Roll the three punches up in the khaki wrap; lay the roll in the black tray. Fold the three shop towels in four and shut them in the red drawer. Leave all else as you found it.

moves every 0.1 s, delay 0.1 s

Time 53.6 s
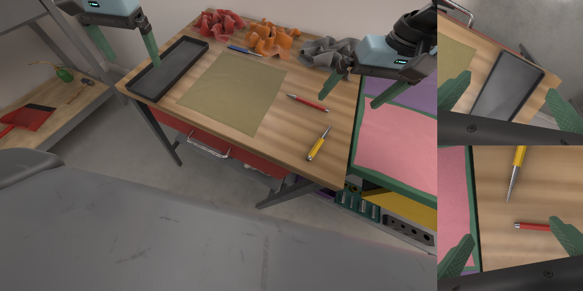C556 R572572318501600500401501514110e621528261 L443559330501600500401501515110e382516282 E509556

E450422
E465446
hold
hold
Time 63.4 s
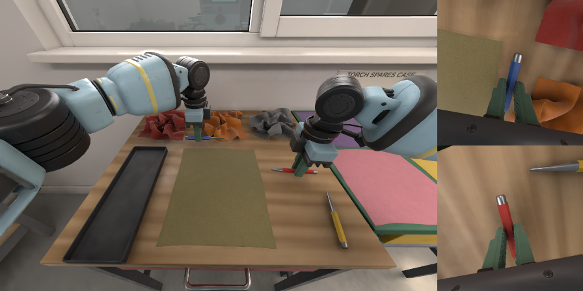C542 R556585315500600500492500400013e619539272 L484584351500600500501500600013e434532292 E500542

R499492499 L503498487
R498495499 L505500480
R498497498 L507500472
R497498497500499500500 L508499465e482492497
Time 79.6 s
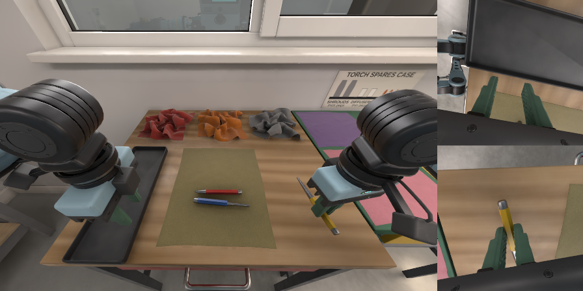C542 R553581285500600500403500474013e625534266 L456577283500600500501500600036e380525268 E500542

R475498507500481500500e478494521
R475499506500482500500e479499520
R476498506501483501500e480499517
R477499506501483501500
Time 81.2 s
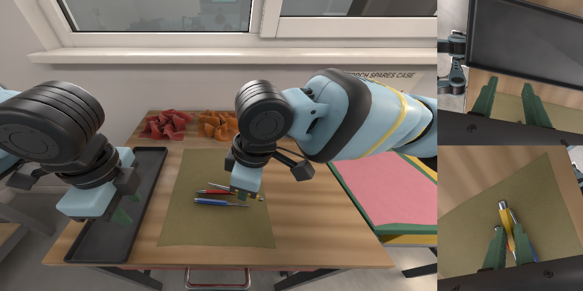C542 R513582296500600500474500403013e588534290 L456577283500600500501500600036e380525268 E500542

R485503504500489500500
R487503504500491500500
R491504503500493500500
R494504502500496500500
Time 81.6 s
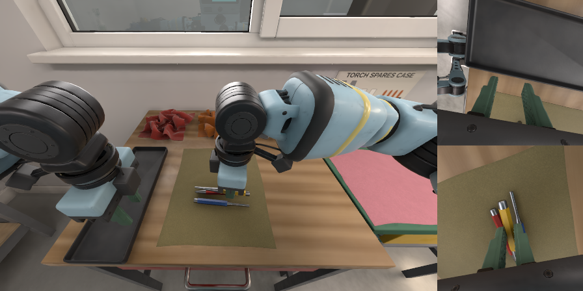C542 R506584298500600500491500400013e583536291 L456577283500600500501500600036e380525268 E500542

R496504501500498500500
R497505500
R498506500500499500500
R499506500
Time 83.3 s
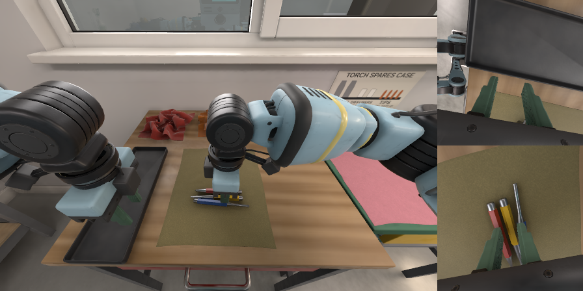C542 R505588299500600500494500400022e581538292 L456577283500600500501500600036e380525268 E500542

hold
R500496499 L504501499
R500492499500499500504 L507503498
R501491499 L510504497
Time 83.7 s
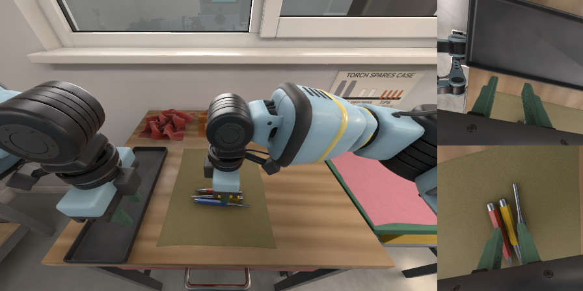C542 R505587298500600500495500400024e581537292 L457578283500600500501500600036e381525269 E500542

R502492498500499500500 L512504497
R504495496 L514505497
R506499493500499500504 L515506496
R509501489e512496497 L515506496
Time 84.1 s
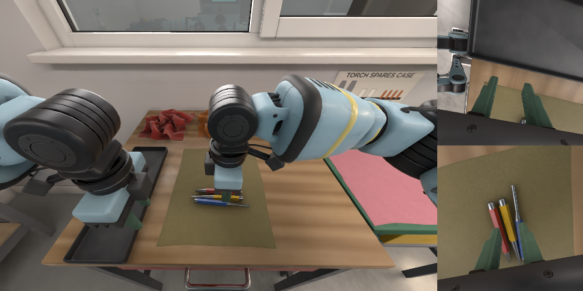C542 R506584296500600500496500400030e583536291 L464580281500600500501500600036e386525273 E500542

R512502485500499500503e513498497 L516505496
R515502481500499500500e516501496 L516505495
R517502479500499500500e517502495 L516505495
R517501478500499500500e518499494 L515505496
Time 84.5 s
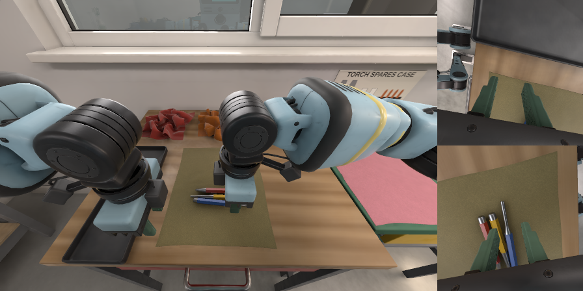C542 R513585289500600501498501400033e589535289 L471582279500600500501500600036e393525278 E500542

R517502478499499500504 L514506496
R516502480 L513505497
R514502482 L511504497
R511502485 L509503497
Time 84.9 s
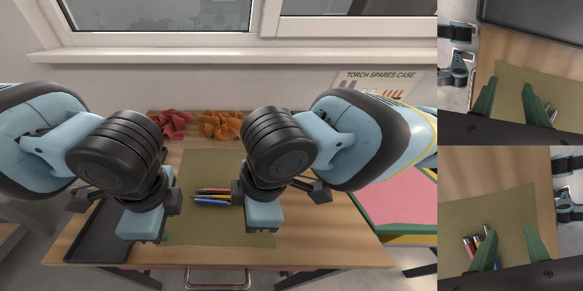C542 R519586281500600500499500400037e596536287 L476584278500600500501500600036e399526281 E500542

R509501489500499500500 L507503498
R505500494
L501500500
hold
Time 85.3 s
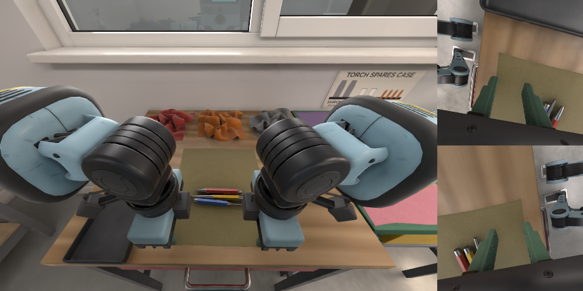C542 R522586277500600500499500400037e599536286 L478585277500600500501500600036e401526283 E500542

hold
R500503500 L500503500
R500506500 L500506500
R500509499 L500508500
R500510499 L500509500
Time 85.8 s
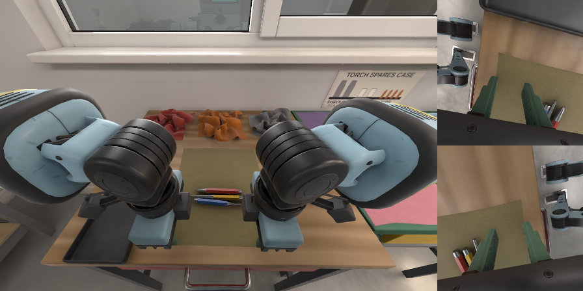C542 R522588277500600500500500400037e598538286 L478587277500600500501500600036e401527283 E500542

R500509500 L499508500
R500507500 L500507500e500499500
R500505500 L500506500e501498500
R500504500 L500504500e501500500
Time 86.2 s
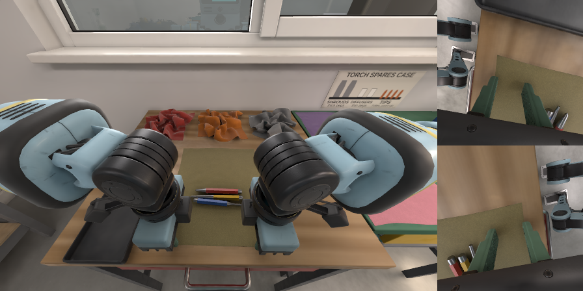C542 R522591277500600500500500400037e599540286 L478590277500600500501500600036e401528283 E500542

R500503500 L500503500e502504501
R500502500
L500501500
hold
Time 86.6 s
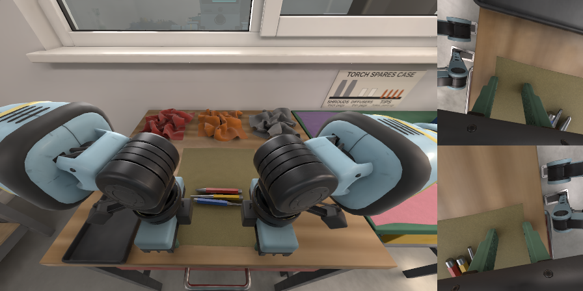C542 R522591276500600500500500400037e599540286 L478590277500600500501500600036e401528283 E500542

hold
hold
R500502500 L500501500
R500502500500500499492 L500502500500500500496
R500502501 L500502501
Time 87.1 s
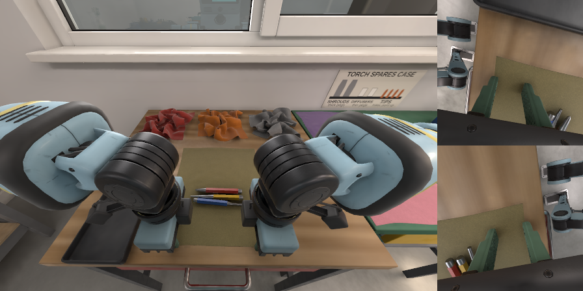C542 R522591276500600500500500400037e598540286 L478591277500600500501500600032e401528283 E500542

R500502502500500500490 L500501502500500500491
L500501503
R501502503500500500493 L499501503500500501497
R500502503 L499501503
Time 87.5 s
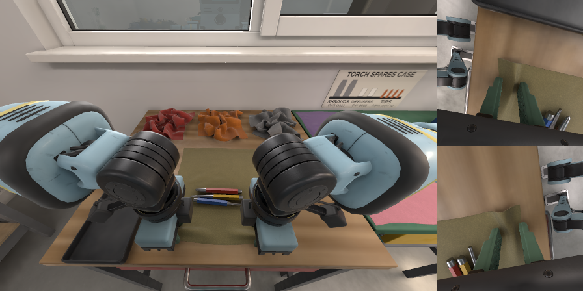C542 R522591277500600500500500400021e598540286 L478591278500600500501500600021e401528283 E500542

R500502503500500500496 L500501503500500500496
R500502503 L500501503
R501502503500501500495 L500501503500500500495
R501502503 L500501503
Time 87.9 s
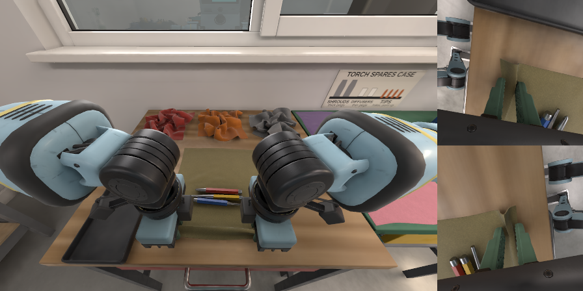C542 R522591278500600500499500400012e599540286 L478591279500600500501500600012e401529283 E500542

R500502503500500500496 L500501503500500500497
R500502503 L500501503
R500502503500500500497 L500501503500500500497
R500502503 L500501503
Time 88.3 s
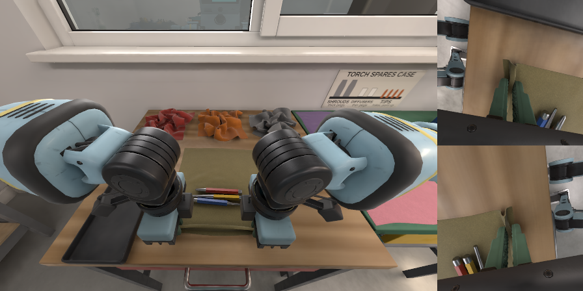C542 R522591279500600500499500400006e599540286 L478591280500600500501500600007e401529283 E500542

R501502503 L500501503
R501502503 L500501503
hold
R500502502 L499502502
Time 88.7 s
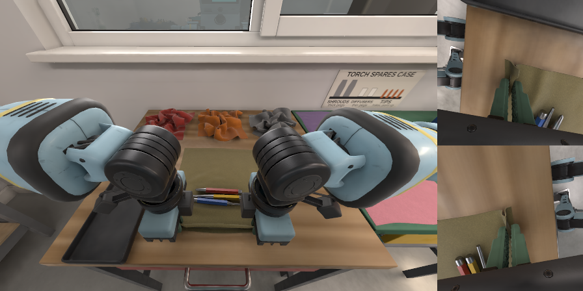C542 R522591280500600500499500400006e599540286 L478591281500600500501500600007e401529283 E500542

hold
hold
hold
R500498502499500500500 L500497503
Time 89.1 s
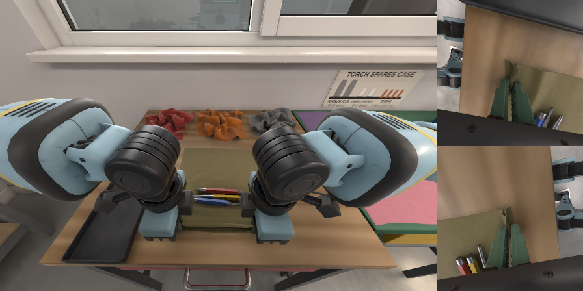C542 R522591280500600500499500400006e599540286 L478591281500600500501500600007e401529283 E500542

R500494504498500500500e501492499 L500493505499499500500
R500489506498500500490e500491499 L500490506497499500500
R500487506497500500500 L500488506497500500500
R500488506496500500500 L500488507497500500500
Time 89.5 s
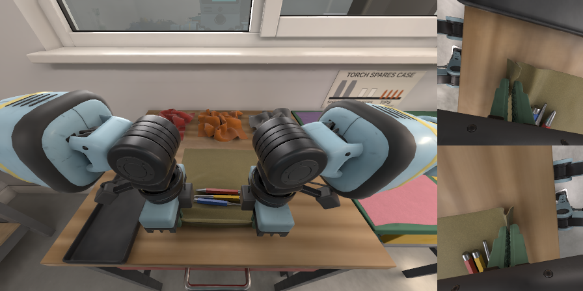C542 R522588283500600496499496400002e599538286 L478587283500600496501504600007e401528283 E500542

R500488508496500500500 L500488508496500500500
R500490510496500500500 L500490510495500500500
R500491511495500500500 L500491511494500500500
R500491513493500500500 L500492513493500500500
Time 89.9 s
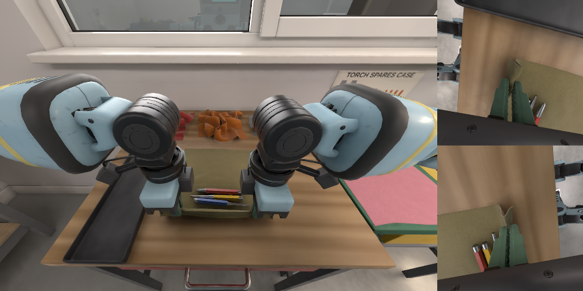C542 R522583287500599488500488401002e598537286 L478582288500599488500512599007e401527283 E500542

R500492515492500500500 L500492514492500500500
R500494515492500500500 L500494515492500501500
R500496514492500500500 L500497514492500501500
R500500513491500500500 L500500513492500500500
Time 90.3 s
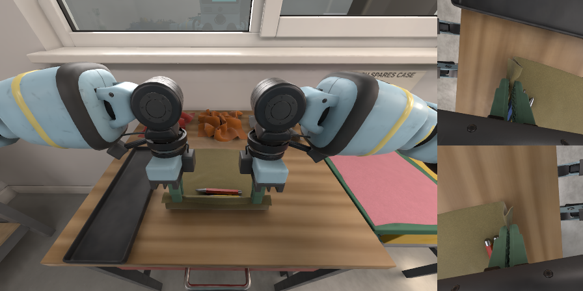C542 R522581294500597475500475403002e596538287 L478580295500597475500525597007e404529285 E500542

R500502513491500500500 L499503513491500500500
R500504513491500500500 L499504513491500500500
R500506512492500500500 L500506512491500500500
R501507510492500500500 L500507510492500500500e511504505
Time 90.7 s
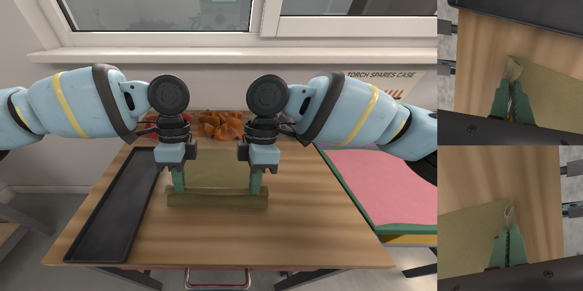C542 R522582298500593464500464407002e592541289 L478582299500593464501536593007e408533287 E500542

R501506509493500500500e493503503 L500506508493500500500e510504504
R500506507494500500500e494499502 L500505506494500500500
R500505506495500500500e494498502 L500506505495500500500
R500505505496500500500e494498502 L500506505496500500500
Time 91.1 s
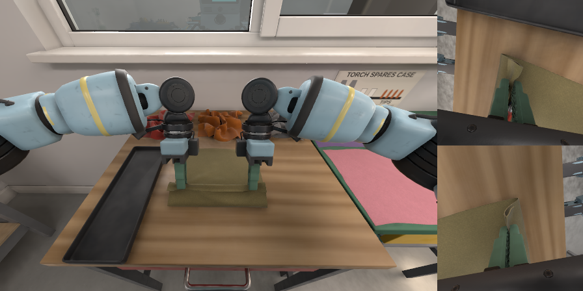C542 R522585302500589455500455411002e590541290 L478584302500589455501545589007e411535288 E500542

R500506504496500500500e496498501 L500506505496500500500
R500505503497500500500 L499505503497500501500
R500503502498500500500 L499504502498500501500
R500502501499500500500 L500502501499500500500
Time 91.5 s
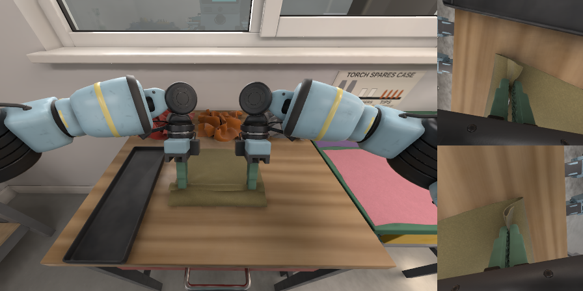C542 R522587303500587450500450413002e588541290 L478586304499587450500550587007e413537289 E500542

hold
hold
hold
R501499501500500500510 L500499501500500500505
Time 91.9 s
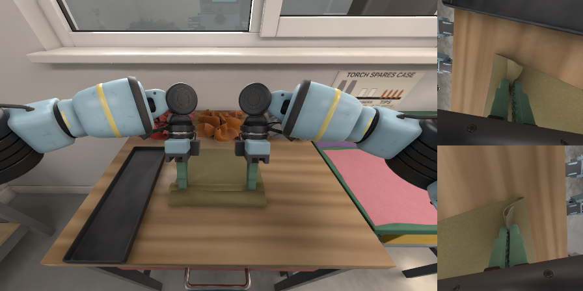C542 R522587303500587450500450413002e588542290 L478586304500587450500550587007e413537289 E500542

R501499502500500500517 L500499502500500500512
R500499502 L500498502
R499498501500500500507 L500498501500500500507
R499498501 L500499501
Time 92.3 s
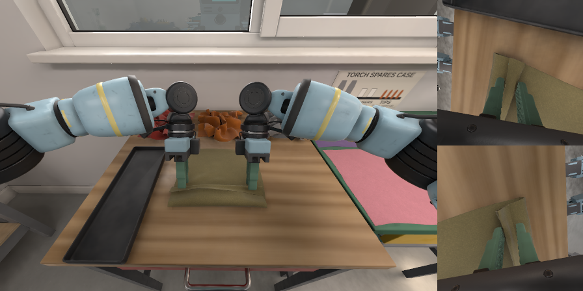C542 R522587304500587450500450413026e588541290 L478586305500587450500550587026e414537289 E500542

R500499501
L500500501
hold
hold
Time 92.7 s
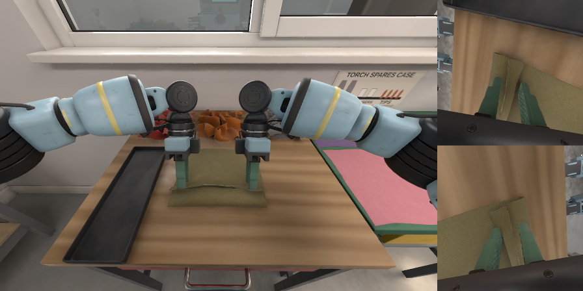C542 R522586304500587450500450413026e587541290 L478586305500587450500550587026e414537289 E500542

hold
R500496503501500500500 L500496503501500500503
R500492506502500500504 L500492506502500500504
R500490508502500500500 L500489508503500500500
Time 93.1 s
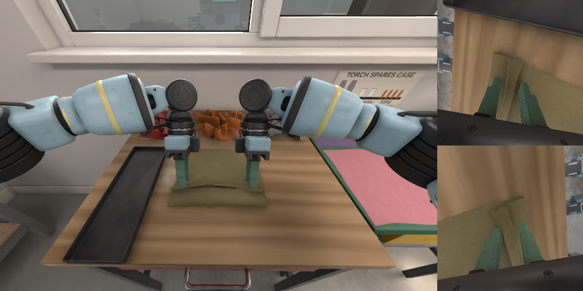C542 R522585305500587451500451413027e587540290 L478584306500587451500549587030e414536289 E500542

R500490509503500500505e498487500 L500490509503500500500
R500491510504500500500e496485501 L500491510503500500500
R500493511504500500500 L500493511504500500503
R500497513505500500500 L500497514505500500500
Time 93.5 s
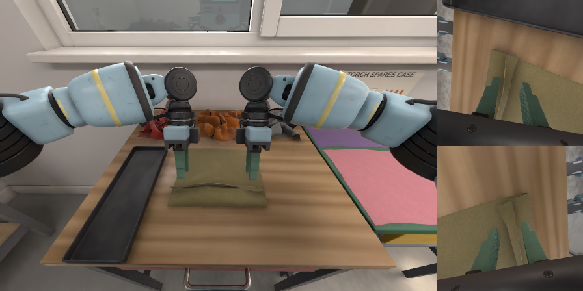C542 R522581310500590456500456410032e586535290 L478580311500590456500544590033e416533289 E500542

R500500516506500500500 L500501515506500500500
R500502519507500500500 L500502518507500500500
R500503521509500500503 L500502521508500500500
R501503522510500499500 L500503523510500500500e505494501
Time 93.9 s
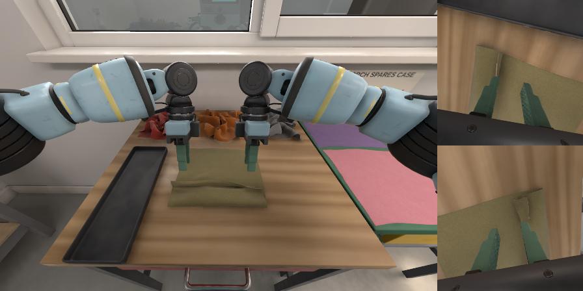C542 R522581318500594466500466406035e584534291 L478580319500594465501535594033e417532290 E500542

R501503524510500499500 L500504524511500500503e502493499
R500504525511500500500 L500504524511500500500
R500505525512500500500 L500505525511500500500
R501505524511500500500 L500505525511500500500
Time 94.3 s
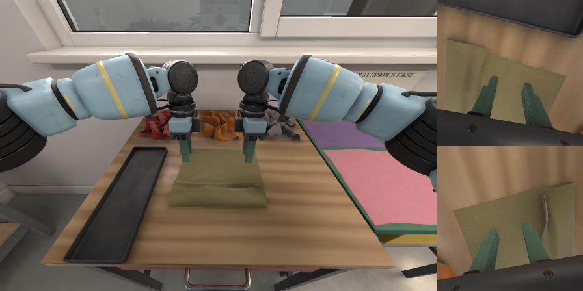C542 R522584330500599483500483401035e583533291 L478583331500599483500517599036e419531290 E500542

R501504524510500500503 L500505523511500500500
R500504521510500500500e499497500 L500504520510500500500
R500504518509500500500e499495500 L500504518508500500500
R500502515507500500500e499498500 L500503515507500500500
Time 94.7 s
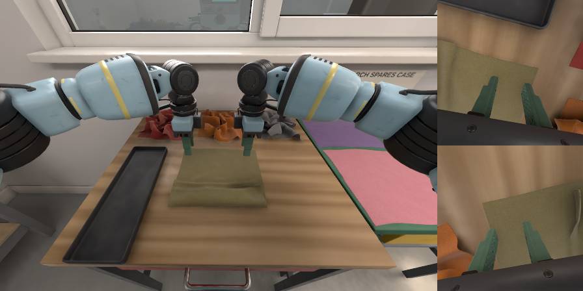C542 R522585338500600495500495400038e582532291 L478584338500600495500505600036e420531290 E500542

R500502511505500500500 L500502512505500500500
R500501506 L500501506503500500500
R500500502 L500500502
hold
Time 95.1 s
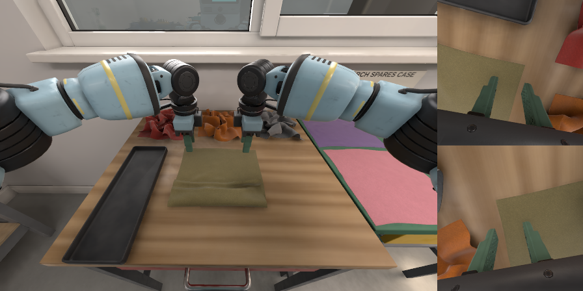C542 R522585341500600500500500400038e581532291 L478584342500600500500500600036e420531290 E500542

hold
R501503498 L501503499
R501506496 L501507498
R502509495 L502509497
R502510494 L502509498e500501500
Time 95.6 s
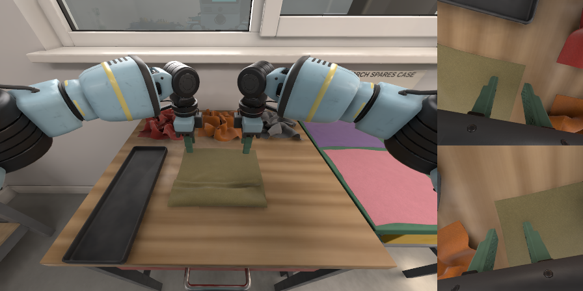C542 R523587339500600500500500400038e583533291 L479587341500600500500500600036e420532290 E500542

R502509495 L501509498
R501507497 L501507498
R500506498 L501506499
R500505499 L500505500
